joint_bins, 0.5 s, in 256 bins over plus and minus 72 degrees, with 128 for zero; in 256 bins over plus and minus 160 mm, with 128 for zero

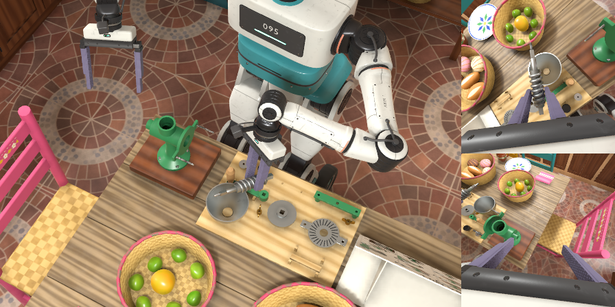R joints 63 61 -26 114 -94 102 18, 477 -293 279, 43 25 -87, 44 -90 -5, 128. L joints 85 40 -72 117 -107 102 46, 470 156 177, 33 4 -94, -41 -89 -18, 35. Torso joints 317. Base. Camera 1127 524 1664, -41 -27 -87, -55 84 -1

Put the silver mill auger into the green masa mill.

128 128 128 128 128 128 128 255 139 117 114 134 127 123 88 49 128 128 128 128
